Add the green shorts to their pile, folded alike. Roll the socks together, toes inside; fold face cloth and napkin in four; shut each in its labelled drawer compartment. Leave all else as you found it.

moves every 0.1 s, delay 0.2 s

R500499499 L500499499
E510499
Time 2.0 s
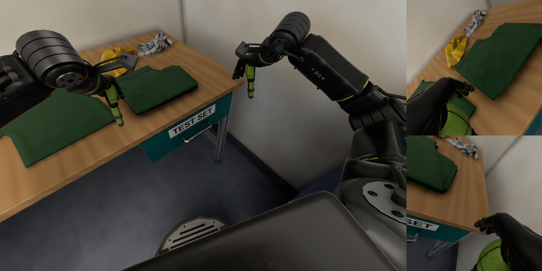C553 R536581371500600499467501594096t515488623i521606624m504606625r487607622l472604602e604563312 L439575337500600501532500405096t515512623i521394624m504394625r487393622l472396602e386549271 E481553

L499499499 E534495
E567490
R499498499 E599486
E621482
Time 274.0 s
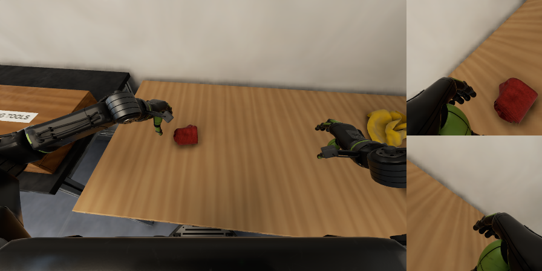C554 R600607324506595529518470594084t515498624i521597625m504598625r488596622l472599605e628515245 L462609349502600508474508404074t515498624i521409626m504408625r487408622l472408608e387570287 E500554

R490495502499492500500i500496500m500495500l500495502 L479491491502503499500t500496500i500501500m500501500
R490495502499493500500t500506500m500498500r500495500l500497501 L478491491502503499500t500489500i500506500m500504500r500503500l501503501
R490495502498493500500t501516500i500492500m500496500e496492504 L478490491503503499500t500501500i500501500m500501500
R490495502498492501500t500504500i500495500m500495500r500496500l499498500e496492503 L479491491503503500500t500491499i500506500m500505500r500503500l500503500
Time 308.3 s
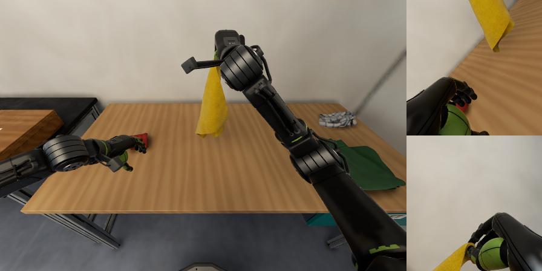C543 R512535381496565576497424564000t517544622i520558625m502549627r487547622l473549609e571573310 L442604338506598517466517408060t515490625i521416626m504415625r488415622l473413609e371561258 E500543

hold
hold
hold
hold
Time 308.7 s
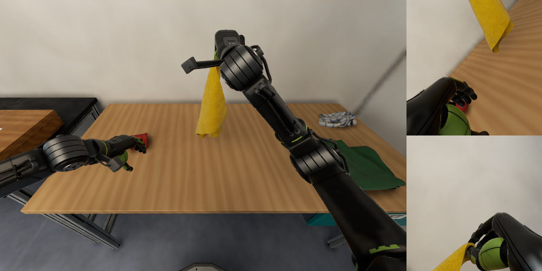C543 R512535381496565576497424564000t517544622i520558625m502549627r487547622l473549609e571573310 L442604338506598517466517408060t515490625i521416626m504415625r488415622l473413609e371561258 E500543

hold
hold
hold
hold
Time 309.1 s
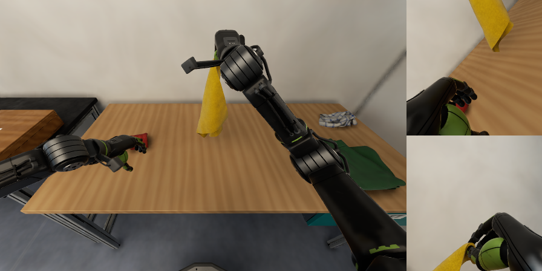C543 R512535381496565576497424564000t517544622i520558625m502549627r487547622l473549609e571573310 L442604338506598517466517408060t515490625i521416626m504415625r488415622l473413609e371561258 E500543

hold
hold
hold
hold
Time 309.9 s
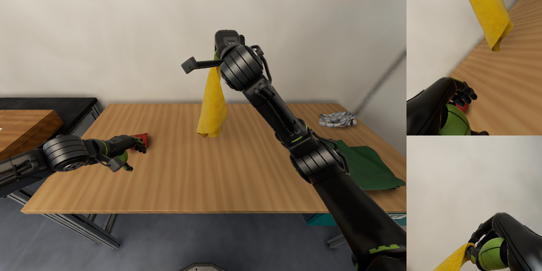C543 R512535381496565576497424564000t517544622i520558625m502549627r487547622l473549609e571573310 L442604338506598517466517408060t515490625i521416626m504415625r488415622l473413609e371561258 E500543

hold
hold
hold
hold
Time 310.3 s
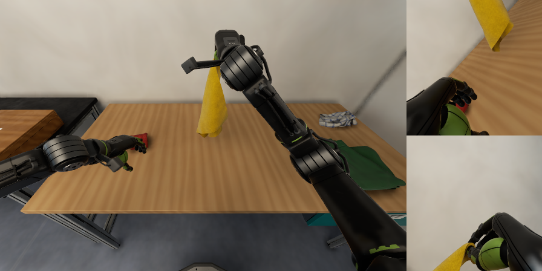C543 R512535381496565576497424564000t517544622i520558625m502549627r487547622l473549609e571573310 L442604338506598517466517408060t515490625i521416626m504415625r488415622l473413609e371561258 E500543

hold
hold
hold
hold
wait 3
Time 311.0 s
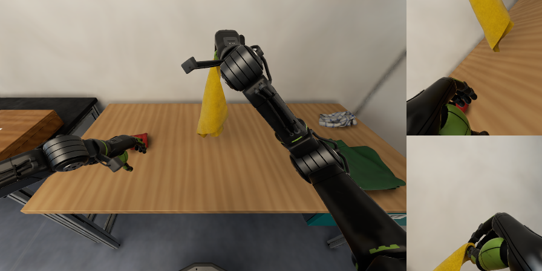C543 R512535381496565576497424564000t517544622i520558625m502549627r487547622l473549609e571573310 L442604338506598517466517408060t515490625i521416626m504415625r488415622l473413609e371561258 E500543

hold
hold
hold
hold
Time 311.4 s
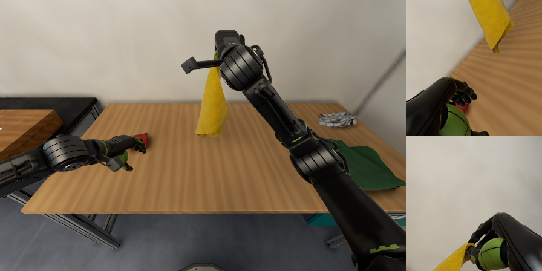C543 R512535381496565576497424564000t517544622i520558625m502549627r487547622l473549609e571573310 L442604338506598517466517408060t515490625i521416626m504415625r488415622l473413609e371561258 E500543

hold
R504499494500501500500
R508499488499503500500
R511500482498505500500
R513500477498506501500
R514502476498506501500
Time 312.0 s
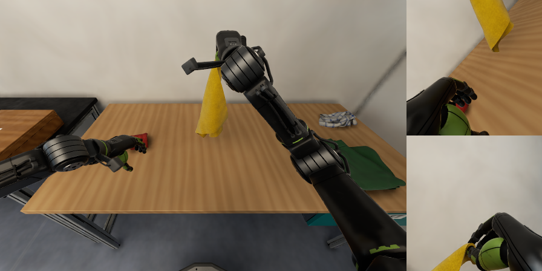C543 R514535379498565576498424565000t517544622i520558625m502549627r487547622l473549609e571573309 L442604338506598517466517408060t515490625i521416626m504415625r488415622l473413609e371561258 E500543

R513503476497506500500
R512505476497507500500
R511507476497508500500
R509509476496508500500e499499501
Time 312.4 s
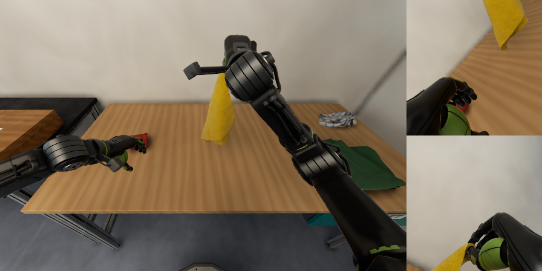C543 R519537369504568574504426567000t517544622i520558625m502549627r487547622l473549609e572574309 L442604338506598517466517408060t515490625i521416626m504415625r488415622l473413609e371561258 E500543

R507510476496508500500
R506512477496507501500e493507499
R504516479496506501500e475526494
R504519482496506500500e461544487
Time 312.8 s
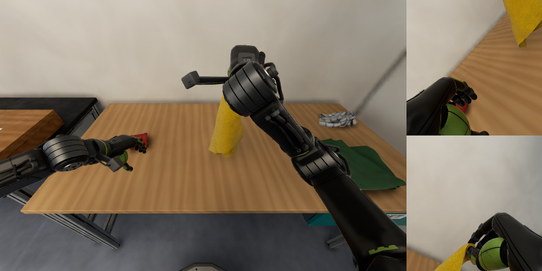C543 R524541358513571569513429570000t517544622i520558625m502549627r487547622l473549609e572574309 L442603338506598516466517408060t515490625i521416626m504415625r488415622l473413609e371561258 E500543

R504522485496506500500e460544482
R503523489496506501500e475533483
R502524494496505501500e486524485
R502524503495503501500
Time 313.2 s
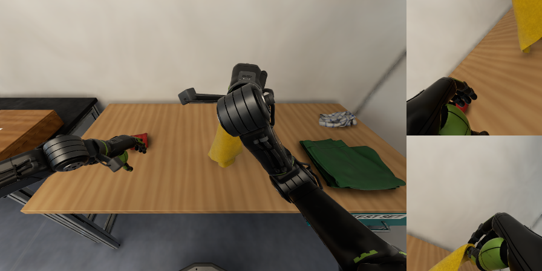C543 R525549350517575564520434572000t517544622i520558625m502549627r487547622l473549609e558590304 L442604338506598516466517408060t515490625i521416626m504415625r488415622l473413609e371561258 E500543

R500522512495502501500
R499520517496502501500
R498518518496501502500
R498517519496500502500
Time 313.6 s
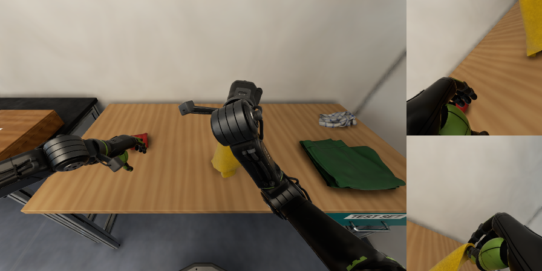C543 R525560352519580558525439576000t517544622i520558625m502549627r487547622l473549609e555598299 L442604338506598517466517408060t515490625i521416626m504415625r488415622l473413609e371561258 E500543

R498516519497500501500
R499516519497501501500
R500516520497501501500
R500517520497501501500
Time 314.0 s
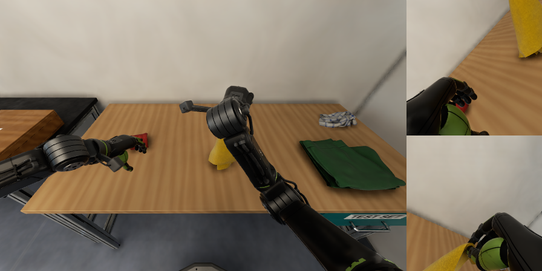C543 R524569360518583552527445579000t517544622i520558625m502549627r487547622l473549609e554600296 L442604338506598517466518408060t515490625i521416626m504415625r488415622l473413609e371561258 E500543

R500517519497500502500
R500518518497500502500
R502518517497500502500
R504518517497500502500
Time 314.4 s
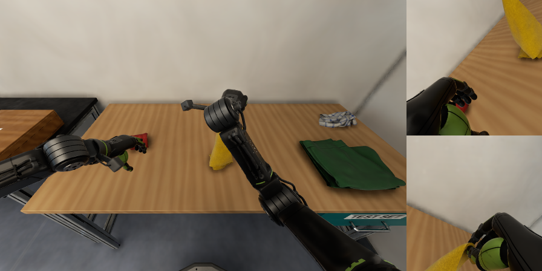C543 R523577369517586548529449581000t517544622i520558625m502549627r487547622l473549609e554601296 L442604338506598517466517408060t515490625i521416626m504415625r488415622l473413609e371561258 E500543

R505518517496500501500e505498502
R507518517496500501500e510495504
R508518517497500502500e514494505
R508518516497500502500e515493506
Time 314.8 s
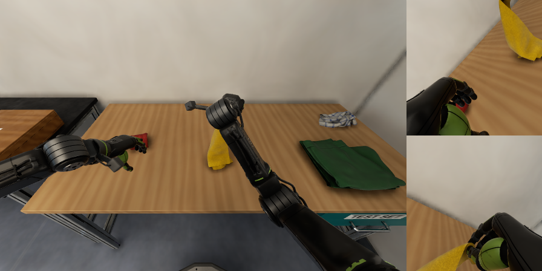C543 R524586378516589542530455584000t517544622i520558625m502549627r487547622l473549609e554601296 L442604338506598517466517408060t515490625i521416626m504415625r488415622l473413609e372561258 E500543

R509518516496500502500e514492506
R510518516496500502500e509494504
R511517515496500502500
R511518515496500502500
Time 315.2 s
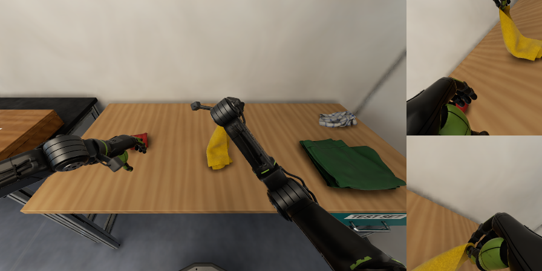C543 R527593384514592538531460586000t517544622i520558625m502549627r487547622l473549609e560598298 L442604338506598516466517408060t515490625i521416626m504415625r488415622l473413609e371561258 E500543

R511518514496500501500
R512518514497499501500
R513518514497499502500
R515519513497499502500
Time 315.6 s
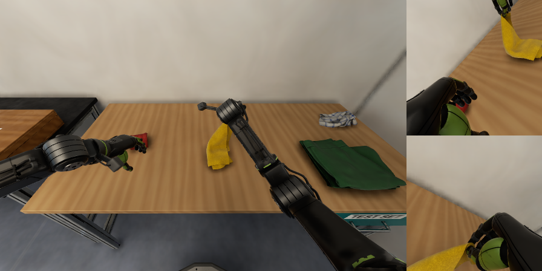C543 R531602391512594531532467589000t517544622i520558625m502549627r487547622l473549609e561596299 L442603338506598517466518408060t515490625i521416626m504415625r488415622l473413609e371561258 E500543

R515518512497499501500
R516517512497499501500
R516516511497499502500
R516515509497499501500
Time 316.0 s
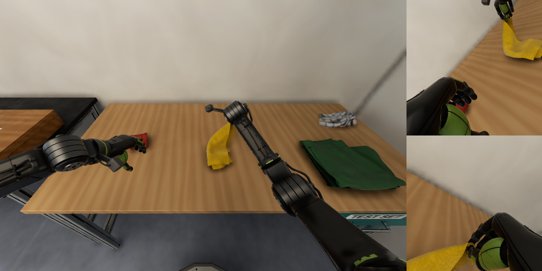C543 R537612398509596526531473591000t517544622i520558625m502549627r487547622l473549609e562595300 L442603338506598517466517408060t515490625i521416626m504415625r488415622l473413609e371561258 E500543

R514513507497499501500
R511509504
R508505502499500501500
R505502501
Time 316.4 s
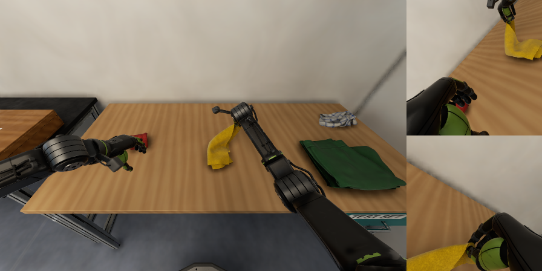C543 R543619403508597521530478593000t517544622i520558625m502548627r487547622l473549609e564593301 L442603337506598517466517408060t515490625i521416626m504415625r488415622l473413609e371561258 E500543

hold
hold
hold
L509500499501499500500t500498500m500501500l500501500
L518503500503498499500t500493500i500503500m500502500r500502500l500502500
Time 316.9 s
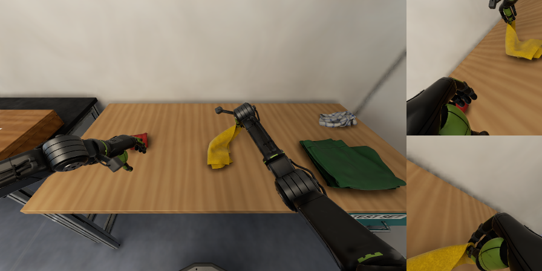C543 R546621404506598520530479593000t517544622i520558625m502548627r487547622l473549609e564593301 L442603337506598517466517408060t515490625i521416626m504415625r488415622l473413609e371561258 E500543

L527506500505498499500t500497500i500501500m500501500
L533507501505497499500t500491499i500505499m500504499r500502500l500502500
L536507501506496499500t500502500i500501500m500502500
L537508501507496499500t500501500m500501500r500502500l500502500
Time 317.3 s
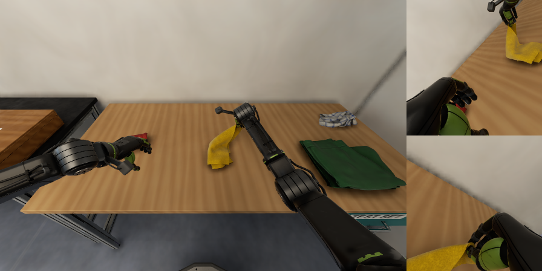C543 R546621404506598520530479593000t517544622i520558625m502548627r487547622l473549609e564593301 L448605338506598521468522408054t515486625i521417626m504417625r488416622l473415609e374565262 E500543

L536508502507496498500t500504500i501500500m500501500l500501500
L536509501507496498500t500500499m500501500r500502500l500502500e527527523
L536510501507496499500t500495500i500503500l500501500
L536509502507496499500t500499500m500502500r500502500l500502500
